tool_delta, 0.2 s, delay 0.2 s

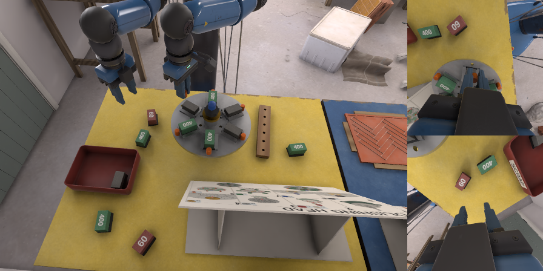R -232 517 490, 0 100 0, -56 0 -83, 41. L -57 511 497, 0 100 0, 56 0 83, 14. Base. Camera 645, 1 84 55, 100 -1 0

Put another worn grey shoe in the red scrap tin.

R571462497 L435562491500500500486 B500500500
